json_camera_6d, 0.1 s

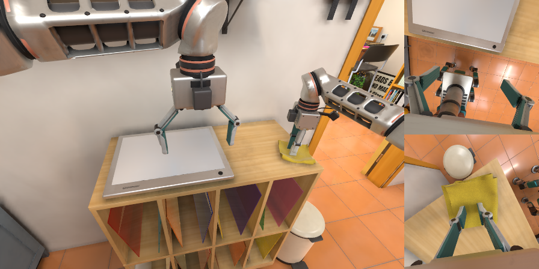R 359 54 737, 0 82 57, -18 57 -81, 30. L -9 30 443, 0 82 58, 98 -12 16, 144. Camera 1352, 0 -82 -58
{"right": {"position": [0.359, 0.054, 0.737], "rotation": [0.984, 0.103, -0.143, -0.176, 0.565, -0.806], "gripper": 0.030}, "left": {"position": [-0.009, 0.030, 0.443], "rotation": [-0.198, -0.568, 0.799, 0.980, -0.115, 0.162], "gripper": 0.144}}

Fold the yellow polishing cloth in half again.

{"right": {"position": [0.370, 0.053, 0.742], "rotation": [0.984, 0.099, -0.147, -0.178, 0.567, -0.804], "gripper": 0.030}, "left": {"position": [-0.008, 0.030, 0.443], "rotation": [-0.198, -0.567, 0.799, 0.980, -0.115, 0.162], "gripper": 0.144}}
